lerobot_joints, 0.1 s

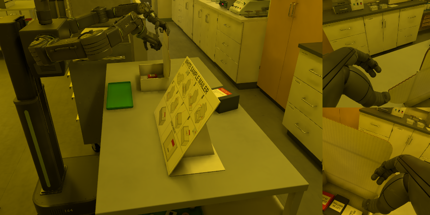R joints 106 42 -92 109 73 -60 86, 551 -53 232, 2 45 -89, 100 -5 0, 36, tips 13 15 105, 20 64 105, 5 64 105, -8 34 56, -18 33 50. L joints 99 51 -90 76 109 -51 30, 648 221 227, -4 -57 -82, -100 5 1, 37, tips 13 -15 104, 20 -64 105, 5 -64 105, -8 -34 56, -18 -33 51. Torso joints 694. Base. Camera 404 -1365 621, 12 86 -49, 99 -15 -2
{"right_j1.pos": 105.7, "right_j2.pos": 42.3, "right_j3.pos": -92.3, "right_j4.pos": 109.1, "right_j5.pos": 73.2, "right_j6.pos": -60.5, "right_j7.pos": 85.9, "right_grip.pos": 45, "right_thumb_x.pos": 12.8, "right_thumb_y.pos": 14.9, "right_thumb_z.pos": 104.7, "right_index_x.pos": 19.8, "right_index_y.pos": 63.9, "right_index_z.pos": 105.0, "right_middle_x.pos": 5.0, "right_middle_y.pos": 64.1, "right_middle_z.pos": 104.9, "right_ring_x.pos": -8.2, "right_ring_y.pos": 33.9, "right_ring_z.pos": 55.8, "right_little_x.pos": -18.0, "right_little_y.pos": 33.1, "right_little_z.pos": 50.2, "left_j1.pos": 98.8, "left_j2.pos": 51.4, "left_j3.pos": -90.2, "left_j4.pos": 76.3, "left_j5.pos": 108.6, "left_j6.pos": -50.9, "left_j7.pos": 30.0, "left_grip.pos": 45, "left_thumb_x.pos": 12.7, "left_thumb_y.pos": -14.7, "left_thumb_z.pos": 104.4, "left_index_x.pos": 19.7, "left_index_y.pos": -64.1, "left_index_z.pos": 105.1, "left_middle_x.pos": 5.1, "left_middle_y.pos": -63.8, "left_middle_z.pos": 104.9, "left_ring_x.pos": -8.1, "left_ring_y.pos": -33.6, "left_ring_z.pos": 55.7, "left_little_x.pos": -18.1, "left_little_y.pos": -32.9, "left_little_z.pos": 50.6, "t1.pos": 693.6, "forward.pos": 0.0, "left.pos": 0.0, "turn_left.pos": 0.0}

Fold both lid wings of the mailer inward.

{"right_j1.pos": 102.8, "right_j2.pos": 48.8, "right_j3.pos": -89.4, "right_j4.pos": 102.1, "right_j5.pos": 81.2, "right_j6.pos": -55.1, "right_j7.pos": 72.5, "right_grip.pos": 46, "right_thumb_x.pos": 12.1, "right_thumb_y.pos": 14.4, "right_thumb_z.pos": 104.3, "right_index_x.pos": 19.7, "right_index_y.pos": 64.5, "right_index_z.pos": 104.7, "right_middle_x.pos": 5.0, "right_middle_y.pos": 64.2, "right_middle_z.pos": 104.9, "right_ring_x.pos": -8.2, "right_ring_y.pos": 33.9, "right_ring_z.pos": 55.9, "right_little_x.pos": -17.8, "right_little_y.pos": 33.2, "right_little_z.pos": 50.2, "left_j1.pos": 98.4, "left_j2.pos": 51.3, "left_j3.pos": -90.4, "left_j4.pos": 76.7, "left_j5.pos": 108.2, "left_j6.pos": -50.3, "left_j7.pos": 30.5, "left_grip.pos": 46, "left_thumb_x.pos": 12.9, "left_thumb_y.pos": -14.8, "left_thumb_z.pos": 104.5, "left_index_x.pos": 19.7, "left_index_y.pos": -64.3, "left_index_z.pos": 105.1, "left_middle_x.pos": 5.1, "left_middle_y.pos": -63.6, "left_middle_z.pos": 105.1, "left_ring_x.pos": -8.9, "left_ring_y.pos": -33.6, "left_ring_z.pos": 55.2, "left_little_x.pos": -17.9, "left_little_y.pos": -32.2, "left_little_z.pos": 50.0, "t1.pos": 693.6, "forward.pos": 0.0, "left.pos": -0.1, "turn_left.pos": 0.0}
